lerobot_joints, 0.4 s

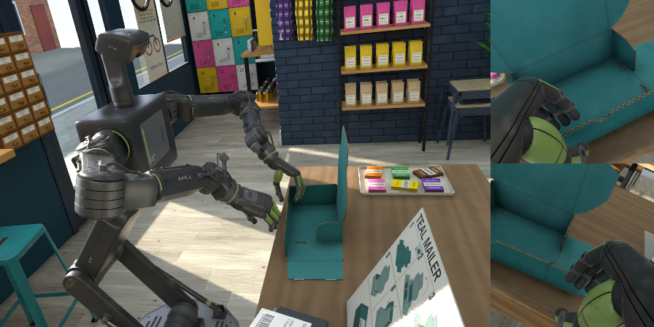R joints 105 59 -121 128 45 -44 94, 446 -147 936, 1 35 -94, 100 5 2, 34, tips 15 23 124, 21 71 125, 4 71 126, -13 72 121, -27 74 109. L joints 79 41 -96 113 40 -56 94, 492 56 892, -1 -36 -93, -100 1 0, 30, tips 15 -25 124, 21 -70 125, 4 -71 125, -13 -70 122, -27 -72 110. Torso joints 412. Base. Camera 662 -1068 1523, -24 89 -40, 97 21 -12
{"right_j1.pos": 105.1, "right_j2.pos": 58.9, "right_j3.pos": -120.5, "right_j4.pos": 127.9, "right_j5.pos": 45.4, "right_j6.pos": -43.9, "right_j7.pos": 93.9, "right_grip.pos": 35, "right_thumb_x.pos": 15.1, "right_thumb_y.pos": 22.7, "right_thumb_z.pos": 124.2, "right_index_x.pos": 20.7, "right_index_y.pos": 71.0, "right_index_z.pos": 125.5, "right_middle_x.pos": 3.5, "right_middle_y.pos": 71.3, "right_middle_z.pos": 125.6, "right_ring_x.pos": -12.8, "right_ring_y.pos": 72.1, "right_ring_z.pos": 121.5, "right_little_x.pos": -27.1, "right_little_y.pos": 73.7, "right_little_z.pos": 109.1, "left_j1.pos": 78.8, "left_j2.pos": 41.3, "left_j3.pos": -96.1, "left_j4.pos": 113.5, "left_j5.pos": 40.3, "left_j6.pos": -55.7, "left_j7.pos": 94.4, "left_grip.pos": 31, "left_thumb_x.pos": 15.2, "left_thumb_y.pos": -25.4, "left_thumb_z.pos": 124.4, "left_index_x.pos": 20.8, "left_index_y.pos": -69.8, "left_index_z.pos": 125.4, "left_middle_x.pos": 3.7, "left_middle_y.pos": -70.7, "left_middle_z.pos": 125.5, "left_ring_x.pos": -12.7, "left_ring_y.pos": -69.8, "left_ring_z.pos": 121.7, "left_little_x.pos": -27.2, "left_little_y.pos": -71.9, "left_little_z.pos": 109.6, "t1.pos": 412.0, "forward.pos": 0.0, "left.pos": 0.0, "turn_left.pos": 0.0}

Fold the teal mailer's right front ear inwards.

{"right_j1.pos": 105.1, "right_j2.pos": 58.9, "right_j3.pos": -120.5, "right_j4.pos": 127.9, "right_j5.pos": 45.4, "right_j6.pos": -44.0, "right_j7.pos": 93.9, "right_grip.pos": 34, "right_thumb_x.pos": 15.2, "right_thumb_y.pos": 23.1, "right_thumb_z.pos": 124.4, "right_index_x.pos": 20.6, "right_index_y.pos": 71.1, "right_index_z.pos": 125.5, "right_middle_x.pos": 3.5, "right_middle_y.pos": 70.6, "right_middle_z.pos": 125.6, "right_ring_x.pos": -12.8, "right_ring_y.pos": 72.2, "right_ring_z.pos": 121.4, "right_little_x.pos": -27.1, "right_little_y.pos": 73.8, "right_little_z.pos": 109.1, "left_j1.pos": 77.0, "left_j2.pos": 40.9, "left_j3.pos": -96.3, "left_j4.pos": 112.8, "left_j5.pos": 38.1, "left_j6.pos": -55.0, "left_j7.pos": 95.1, "left_grip.pos": 29, "left_thumb_x.pos": 15.2, "left_thumb_y.pos": -25.1, "left_thumb_z.pos": 124.3, "left_index_x.pos": 20.8, "left_index_y.pos": -68.0, "left_index_z.pos": 125.4, "left_middle_x.pos": 3.7, "left_middle_y.pos": -68.9, "left_middle_z.pos": 125.5, "left_ring_x.pos": -12.7, "left_ring_y.pos": -67.9, "left_ring_z.pos": 121.7, "left_little_x.pos": -27.2, "left_little_y.pos": -70.2, "left_little_z.pos": 109.6, "t1.pos": 412.1, "forward.pos": 0.0, "left.pos": 0.1, "turn_left.pos": 0.0}
